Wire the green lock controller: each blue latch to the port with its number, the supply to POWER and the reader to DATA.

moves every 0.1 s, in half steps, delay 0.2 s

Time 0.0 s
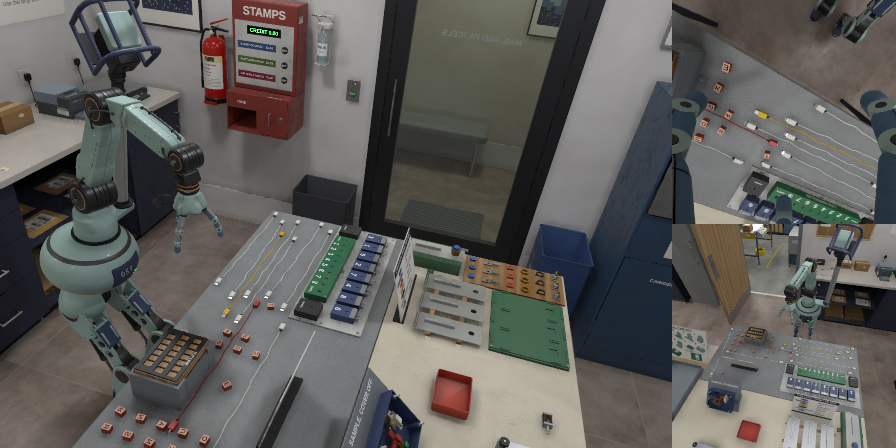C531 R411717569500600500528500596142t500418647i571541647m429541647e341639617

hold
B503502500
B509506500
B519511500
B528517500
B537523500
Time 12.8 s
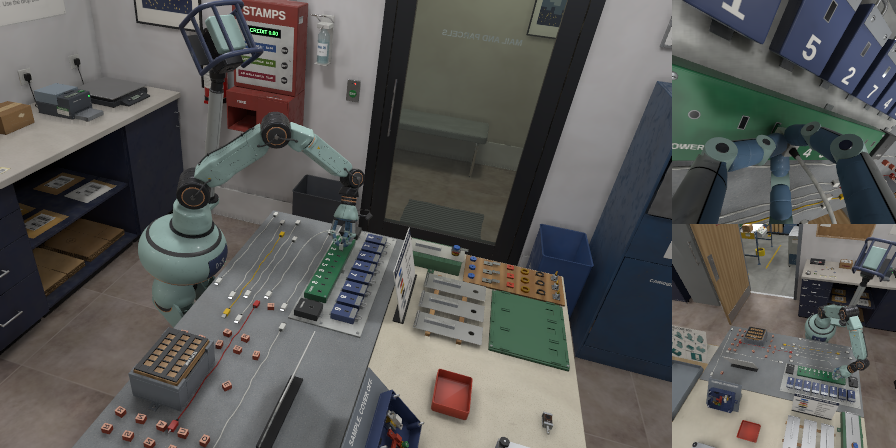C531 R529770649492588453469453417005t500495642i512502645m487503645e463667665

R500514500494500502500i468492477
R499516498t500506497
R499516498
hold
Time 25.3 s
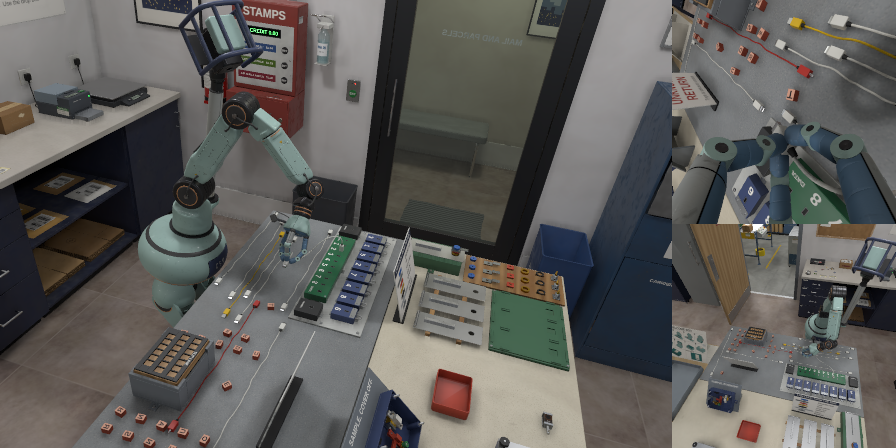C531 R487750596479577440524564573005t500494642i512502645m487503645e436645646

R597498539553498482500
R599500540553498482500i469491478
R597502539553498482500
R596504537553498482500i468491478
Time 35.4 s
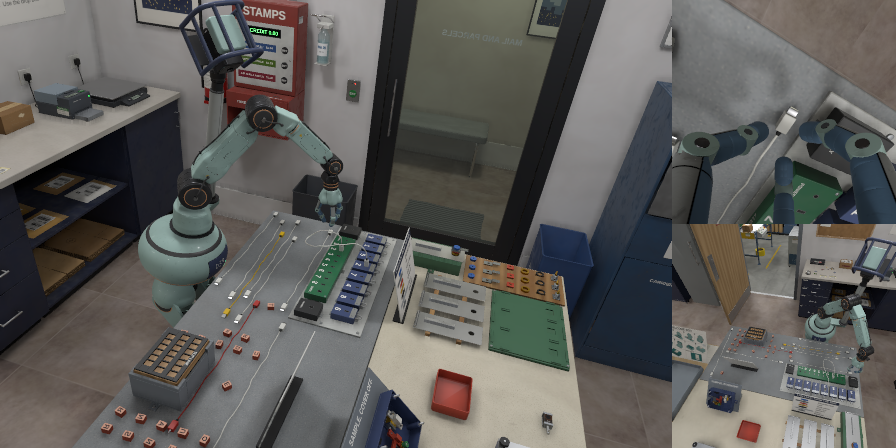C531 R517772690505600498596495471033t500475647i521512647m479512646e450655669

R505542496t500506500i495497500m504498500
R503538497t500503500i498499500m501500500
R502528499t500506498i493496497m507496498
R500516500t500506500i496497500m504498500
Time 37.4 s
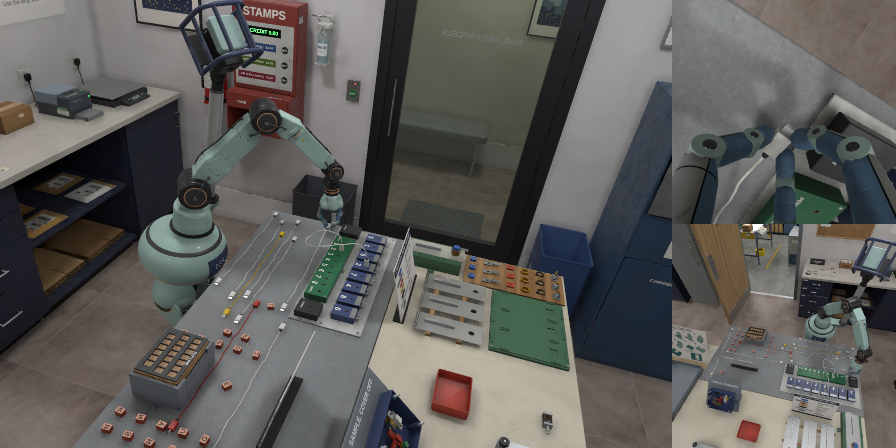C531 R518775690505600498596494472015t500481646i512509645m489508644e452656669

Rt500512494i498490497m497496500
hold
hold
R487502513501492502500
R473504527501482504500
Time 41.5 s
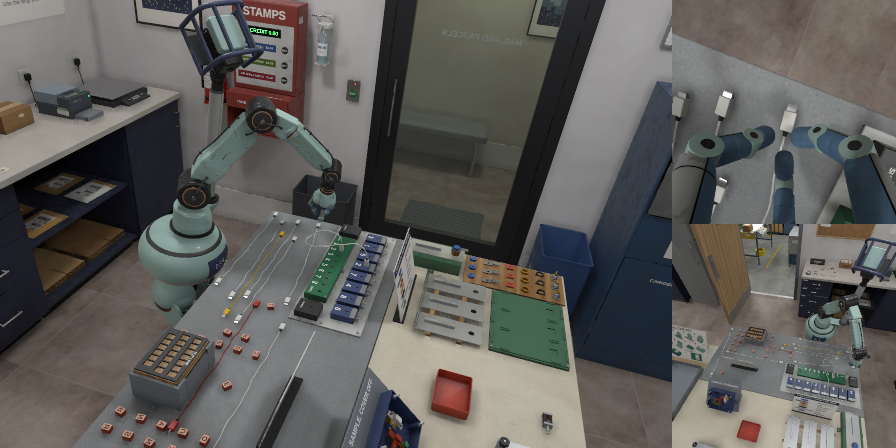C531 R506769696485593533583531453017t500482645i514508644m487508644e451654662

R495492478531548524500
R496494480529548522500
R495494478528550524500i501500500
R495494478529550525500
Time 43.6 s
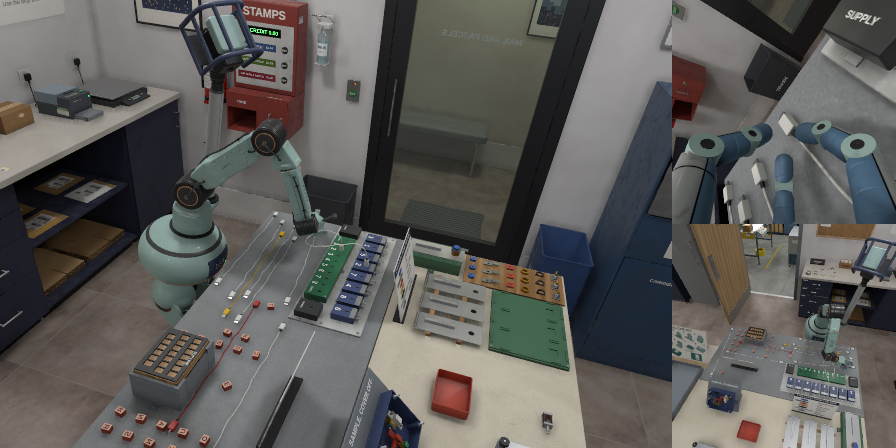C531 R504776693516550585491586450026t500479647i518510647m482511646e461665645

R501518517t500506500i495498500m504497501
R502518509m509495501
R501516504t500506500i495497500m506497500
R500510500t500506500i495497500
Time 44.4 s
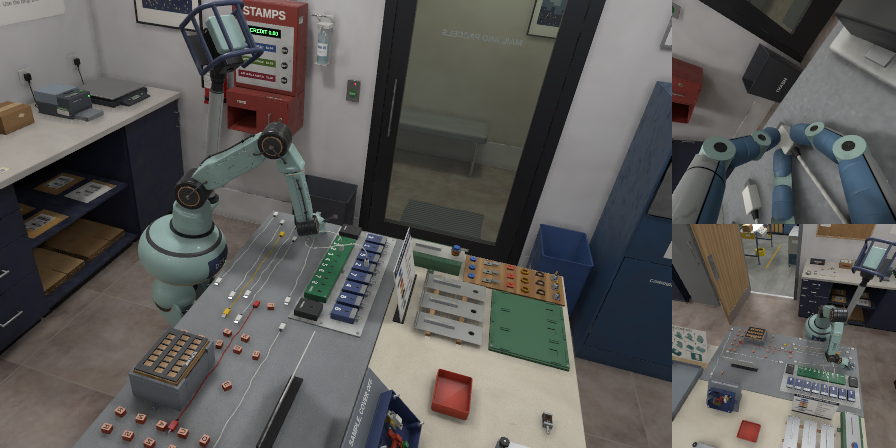C531 R505782698516550585491586450011t500489645i514505647m486505646e465669647

R500500500t500513491
R500490500m529488479
R500480500t500511492m529489479
R500468500t500511493
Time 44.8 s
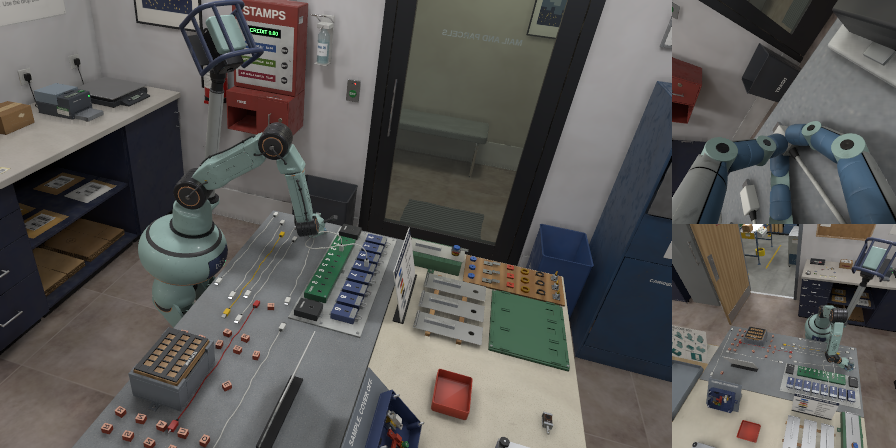C531 R505782698516550585491586450005t500495642i513503645m488502645e464669647

R500462500
R498460501
R501462502
R501474502
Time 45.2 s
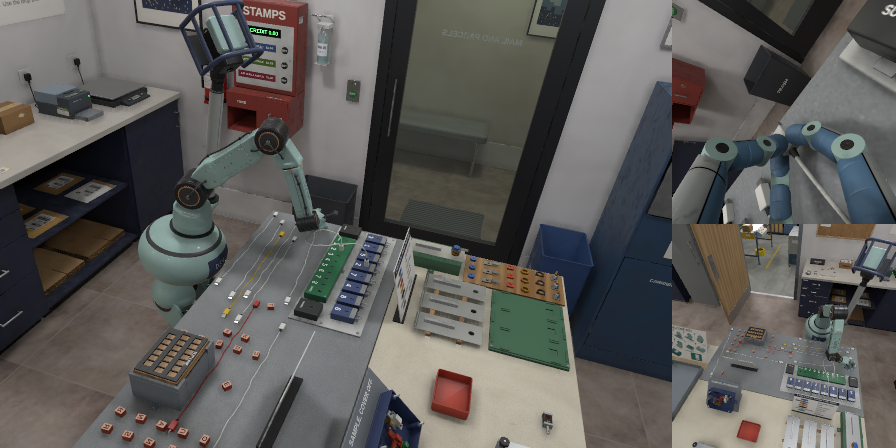C531 R505775698516551585491586450005t500495641i513503645m488502645e460663648

Ri471490479m530489479
hold
hold
R492500512
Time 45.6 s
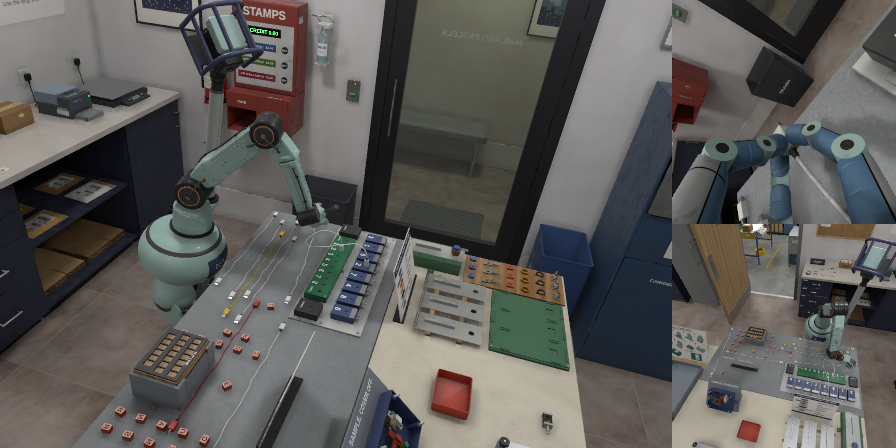C531 R505770699516551585491586450005t500495641i513503645m488502645e457661648

R481500527
R466500550
R453500568
R443500582493500501500t500510494i470490479m530490478
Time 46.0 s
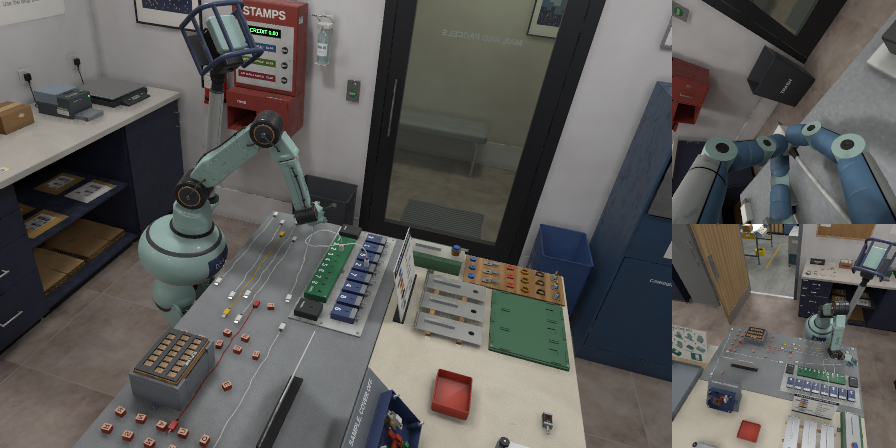C531 R501770704516550585491586450005t500495641i513503645m488502645e456659651

R441496586484502503500
R443480584477502506500
R451460572471500509500
R472438539470500507500
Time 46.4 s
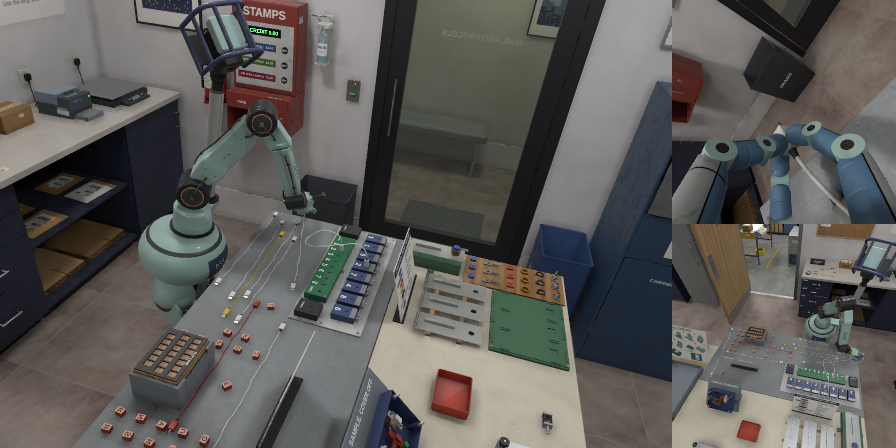C531 R489769722515559579489580442005t500495642i513503645m488503645e448652662

R498426504470502507500
R518428477470502507500
R529440463470502507500i470491479m531491478
R537460451468502509500
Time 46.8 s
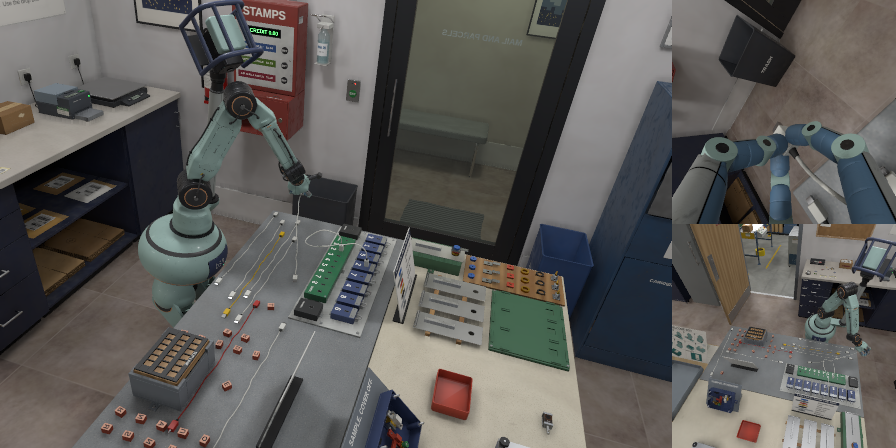C531 R487755725512577563484564425005t500495642i513503645m488503645e429640663

R545474439464502510500
R554484424456502510500i469491479
R558492417452504511500i469491478
R560498413449504514500
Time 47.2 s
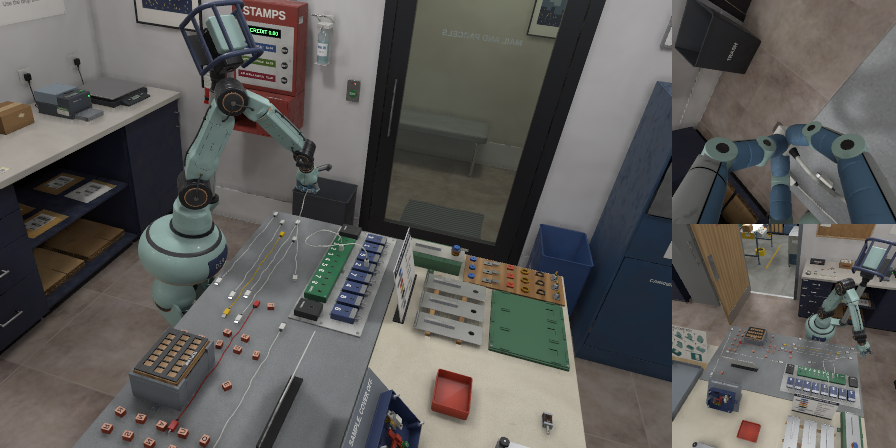C531 R496748712507591541480541411005t500495642i513503645m488503645e427639661

R562502412448504512500t500509495
R562502409448504512500m532491477
R560502410448502512500
R560504410451502513500
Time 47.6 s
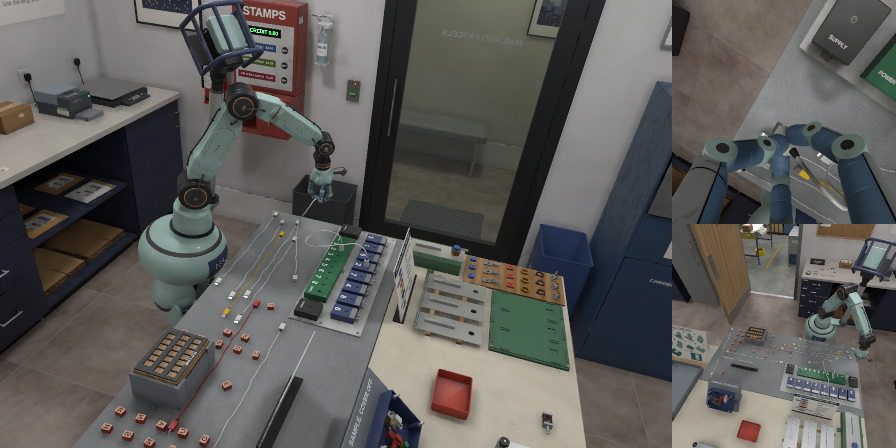C531 R509748692499600505475505403005t500495642i513503645m488503645e437645664

R562506412455502512500
R560508410456502510500
R557514413461502509500i468491478
R549536422465502508500t500508495
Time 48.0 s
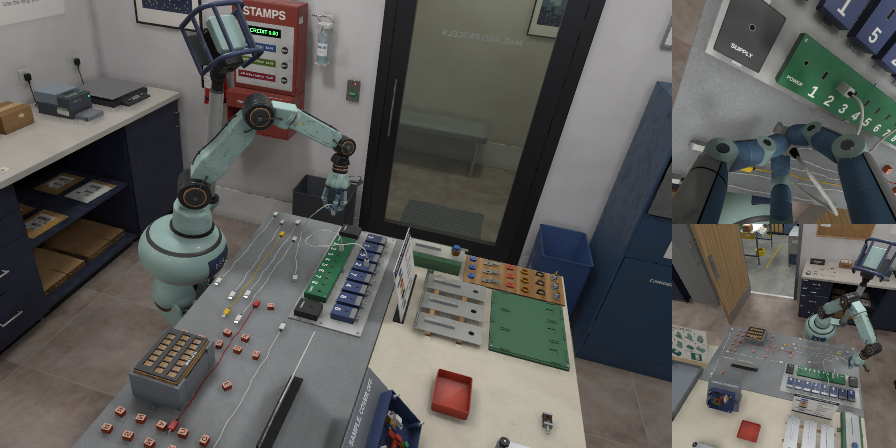C531 R522748672491596472474471408005t500495642i513503645m488503645e451655667

R540558438471502509500i468491477
R522568464480500507500
R506570485490500503500
R497554497496500501500
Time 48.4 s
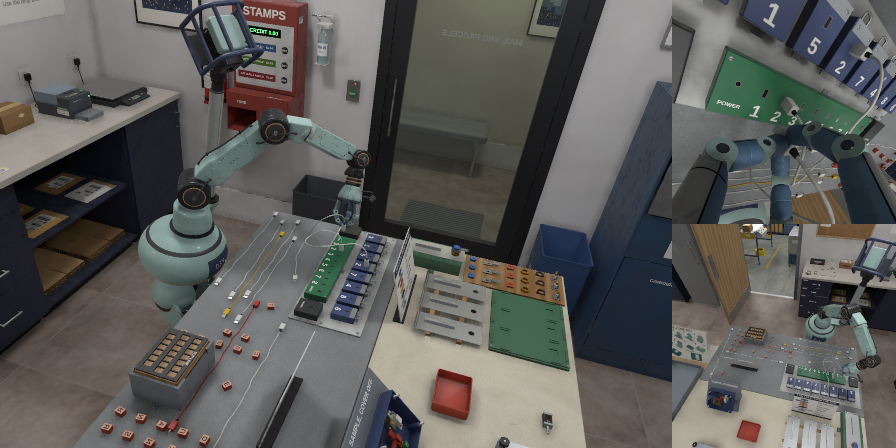C531 R531757658486587453475451416005t500495642i513503645m488503645e463667669

R497534500
R498516501i468492478
Rt500508496
hold
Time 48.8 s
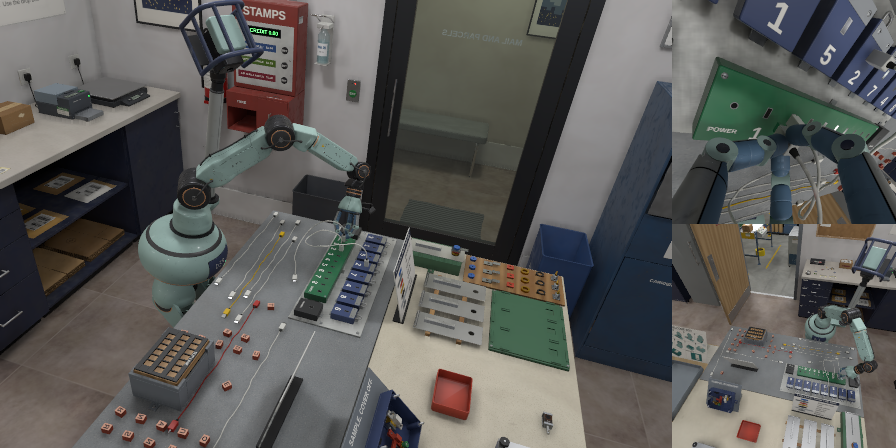C531 R531766657485586452475449417005t500495642i513503645m488503645e466671669

Rt500507496
hold
hold
hold
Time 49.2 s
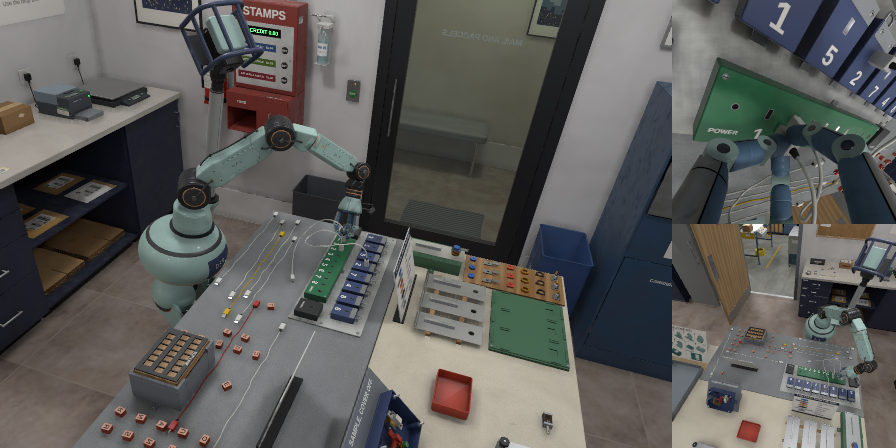C531 R531766658485586452475449417005t500495642i513503645m488503645e466671669

hold
hold
R501506502502498499500
R504510502504498499500
R504512502
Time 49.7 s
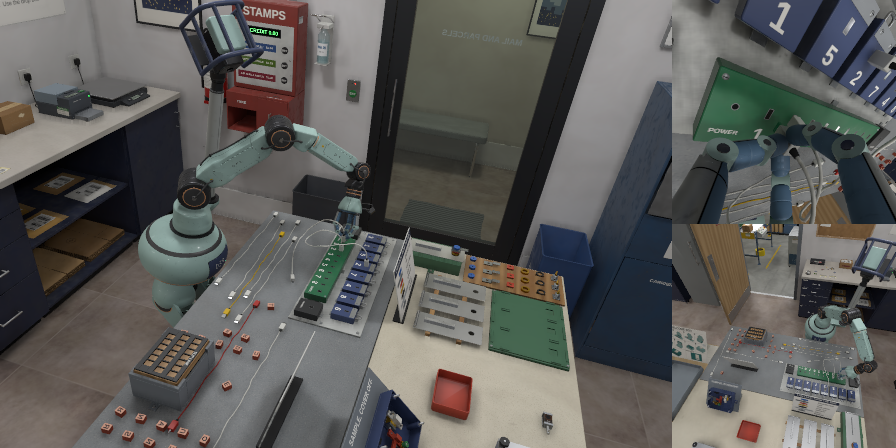C531 R531766658486587452476450417005t500495642i513503645m488503645e466671669

R504512502504500499500
R503512503t500506496
R501508502
R500508500m533492476
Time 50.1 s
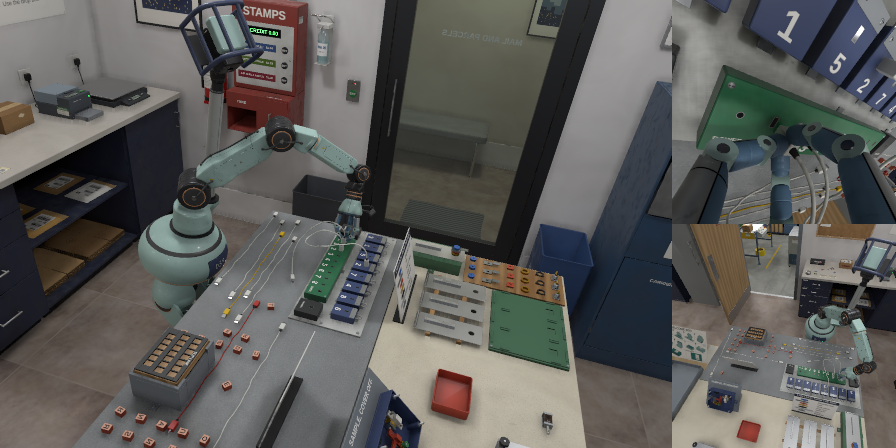C531 R532768658486588454476452416005t500495642i513503645m488503645e466672669

R500508500t500506497
R500510500498500501500
R501512502494500502500i468492478
R500512503494500502500
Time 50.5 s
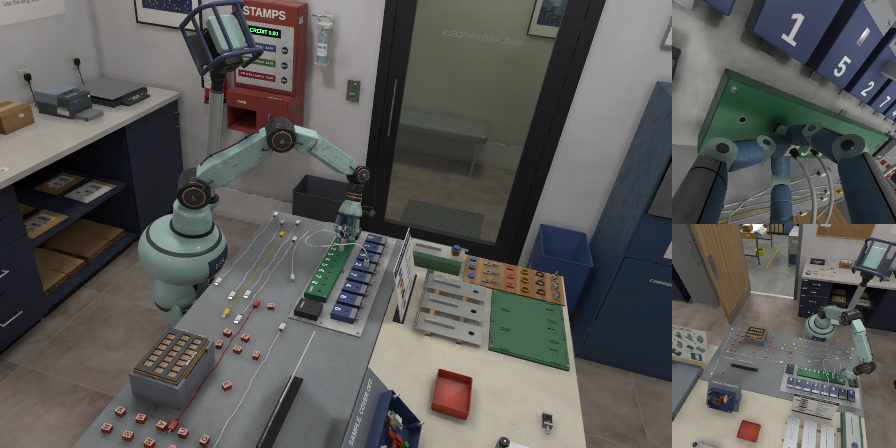C531 R532770658486588454476452416005t500495642i513503645m488503645e467673669

R498514501494500502500i468492478
R500514497
R499516496t500505498
R499516496t500504498
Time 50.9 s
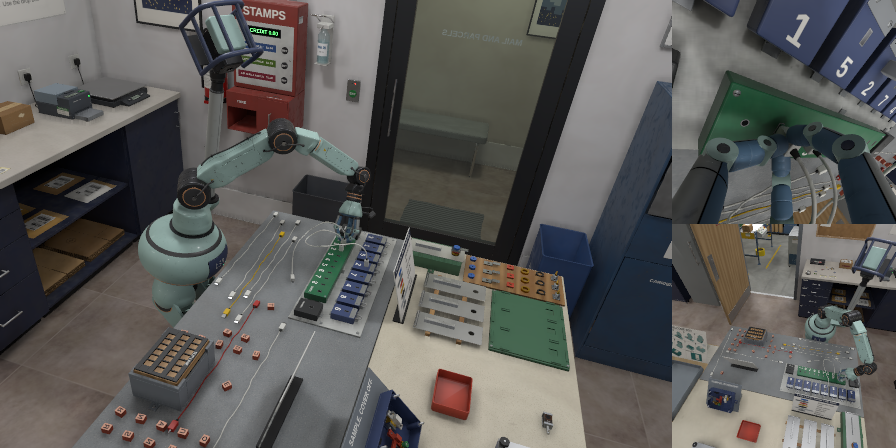C531 R532771659485586450476448418004t500496642i513504645m488504645e468675671

hold
hold
R497506500t500501500i470493480m531492479
R496500501500502500500i479491487m522491486
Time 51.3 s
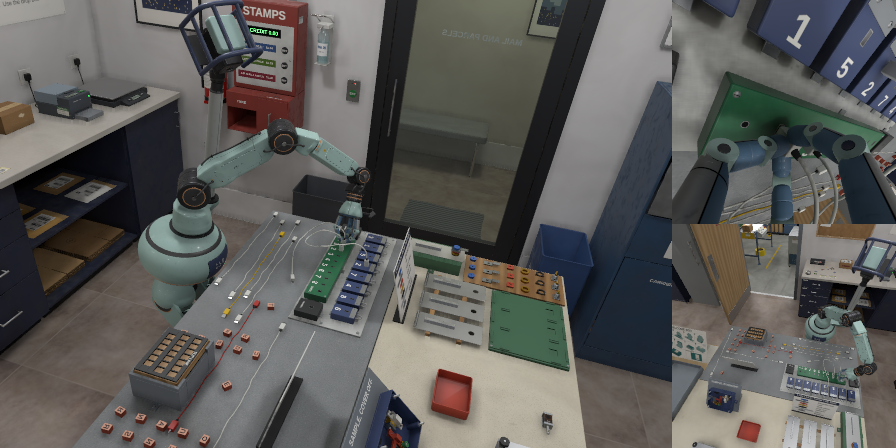C531 R532771659486586450476448418004t500496641i513505645m488504645e468675671

R497500500499502498500t500501499i491498496m509498496
R497502500t500500499i500501500m499501500
Rt500498499i502502500m498503500
Rt500496500i503503500m497503500
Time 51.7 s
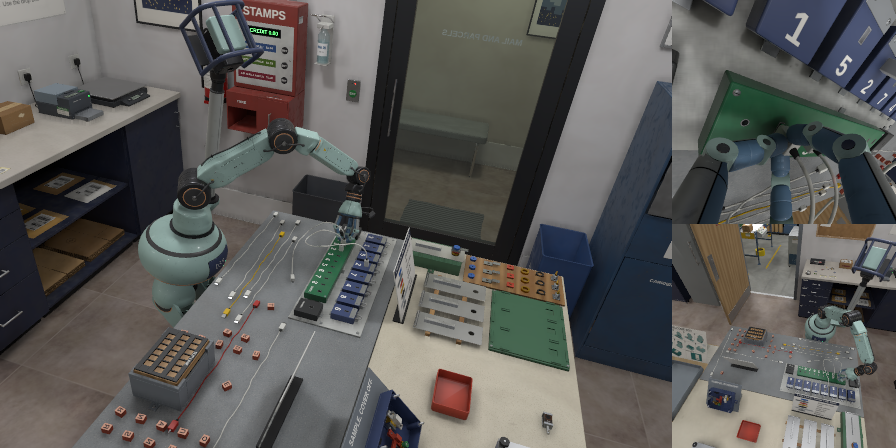C531 R532770659486585450475448418006t500495642i514504645m487504645e468674671

Rt500487503i505505500m495505500
Rt500488504i505506501m495505501
Rt500490504i502504501m498504501
R500498500503500500500t500495502i500501501
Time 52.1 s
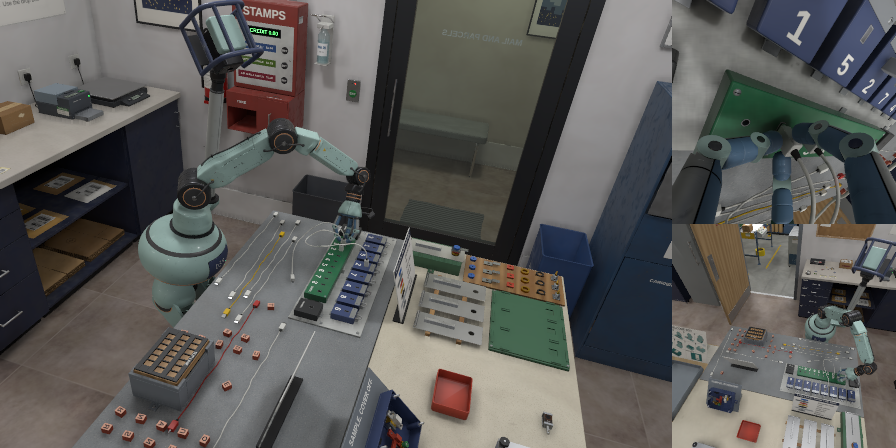C531 R531771659486585450475448418022t500484644i519509646m482509646e468674671

R500492497519500495500t500497501
R499484493538500489500
R497480490547500487500
R497482490547500487500
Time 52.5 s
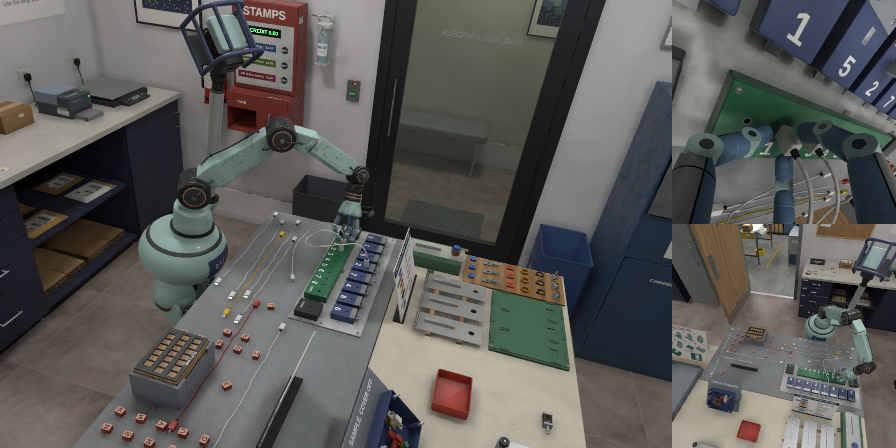C531 R532769659489592462474461412027t500479646i519510647m482511646e464669667

R499482493547500487500
R499482493544500487500t500504500i495498500m504498500
R499488493526500491500
R500496497510500497500t500504500i495498500m504497500
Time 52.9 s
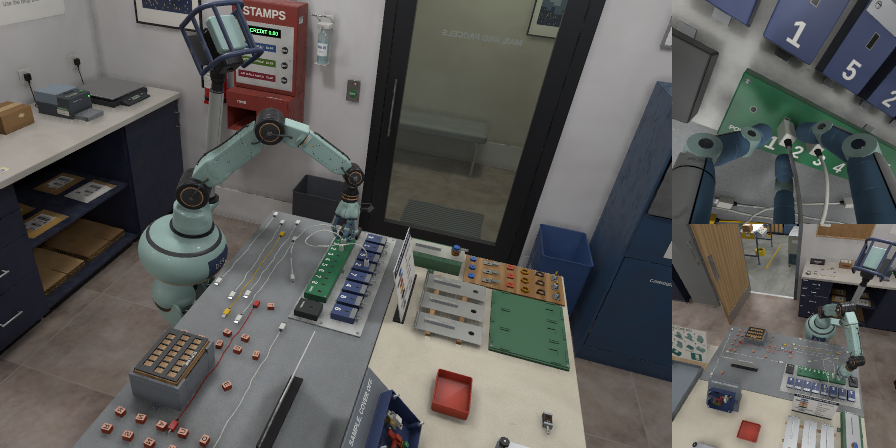C531 R531766658499600495472495404025t500480646i518510647m482510647e457660657

Rt500504500i495497500m504497500
Rt500504500i495497500m504497500
Rt500504500i495497500m504498500
Rt500504501m504498500
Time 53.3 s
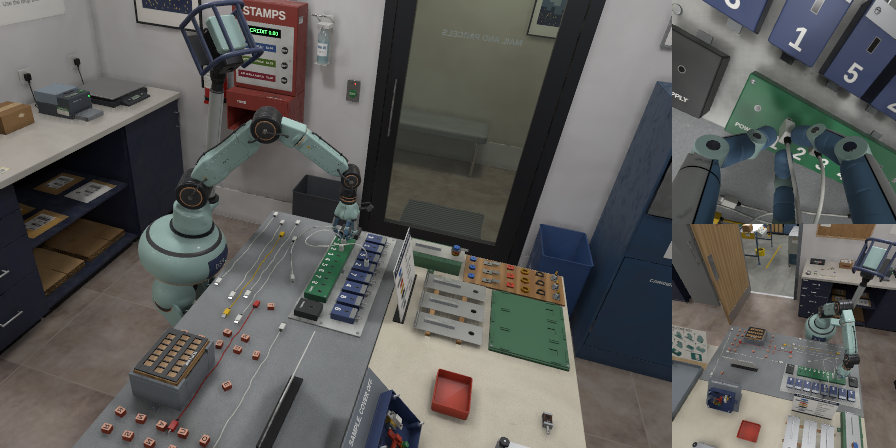C531 R531765658500600500472500404013t500485646i512507647m487507647e456659655

Rt500502499i497498498m503498498
Rt500507496i490494494m510494494
Rt500504498i495497497m505497497
Rt500504499i493497497m506497497
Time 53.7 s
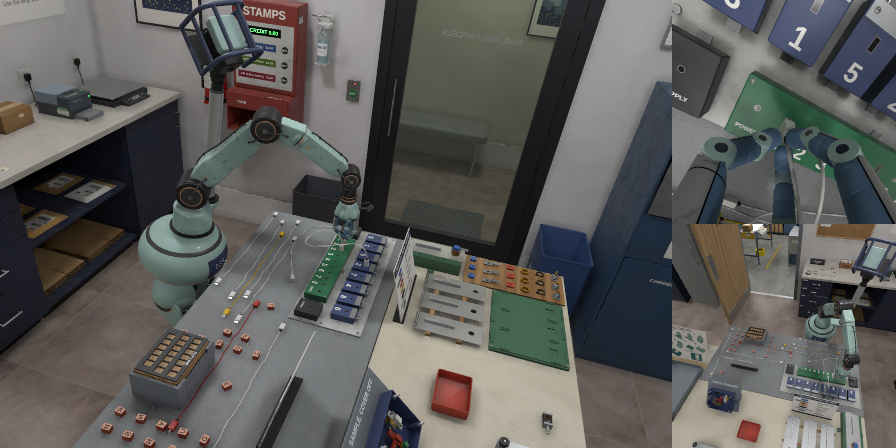C531 R531765658500600500472500404004t500490645i508504646m491504645e456659655

Rm506498498
R500502500
R500508500
R500514500
